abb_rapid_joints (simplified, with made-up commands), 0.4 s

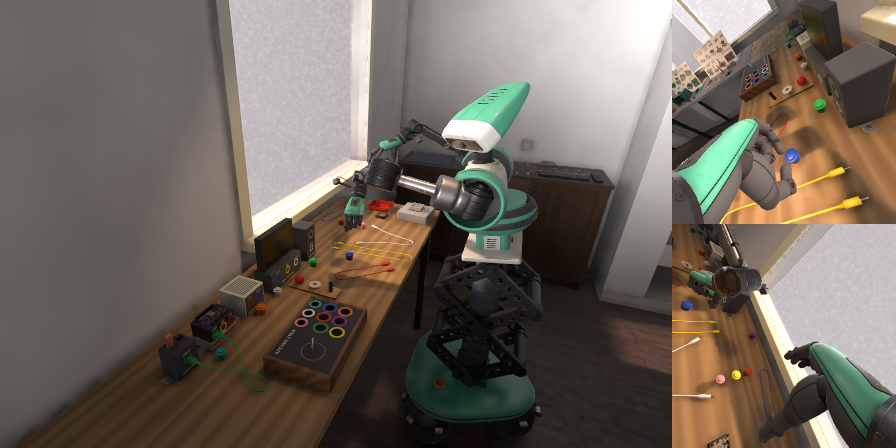R joints 76 73 -41 120 86 -68 1, 507 -227 299, 26 0 -97, 73 66 20, 96, tips 15 -12 123, 21 106 124, 4 106 125, -13 107 122, -28 104 102. L joints 115 15 -117 83 95 -104 166, 524 118 109, 9 2 -100, 21 -98 0, 7, tips 17 -31 106, 18 -63 108, 6 -43 74, -10 -40 67, -22 -39 60. Torso joints 207. Base. Camera -21 1359 746, 40 -82 -41, -90 -44 0
T_ROB_R: MoveAbsJ [76.1,72.8,-40.8,119.5,86.1,-68.2,0.6], v10, fine, tool0;
T_ROB_R: g_MoveTo 96.0;
T_ROB_R: Set_thumb [15.0,-12.1,123.0];
T_ROB_R: Set_index [21.1,105.7,124.2];
T_ROB_R: Set_middle [4.0,106.4,125.3];
T_ROB_R: Set_ring [-12.5,106.8,121.6];
T_ROB_R: Set_little [-28.1,104.4,102.2];
T_ROB_L: MoveAbsJ [115.2,14.5,-117.2,82.9,94.6,-104.5,166.3], v10, fine, tool0;
T_ROB_L: g_MoveTo 7.2;
T_ROB_L: Set_thumb [17.4,-31.0,106.5];
T_ROB_L: Set_index [17.8,-63.1,108.2];
T_ROB_L: Set_middle [6.3,-43.5,74.5];
T_ROB_L: Set_ring [-10.0,-40.1,66.5];
T_ROB_L: Set_little [-21.6,-39.1,59.8];
Set_torso [207.3];
Set_base [0.0,0.0,0.0];

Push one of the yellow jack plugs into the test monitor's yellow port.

T_ROB_R: MoveAbsJ [66.2,79.8,-36.7,118.6,104.4,-51.5,-34.6], v100, fine, tool0;
T_ROB_R: Set_thumb [14.9,-12.0,123.1];
T_ROB_R: Set_index [21.1,105.6,124.3];
T_ROB_R: Set_middle [3.9,106.3,125.3];
T_ROB_R: Set_ring [-12.6,106.7,121.6];
T_ROB_R: Set_little [-28.2,104.3,102.2];
T_ROB_L: MoveAbsJ [108.6,8.9,-118.5,74.1,93.4,-101.8,167.5], v150, fine, tool0;
T_ROB_L: g_MoveTo 7.5;
T_ROB_L: Set_thumb [17.5,-31.1,106.8];
T_ROB_L: Set_index [17.8,-63.0,108.2];
T_ROB_L: Set_middle [6.2,-43.7,74.8];
T_ROB_L: Set_ring [-9.8,-40.3,66.0];
T_ROB_L: Set_little [-21.0,-39.2,59.5];
Set_base [0.0,-0.1,0.0];
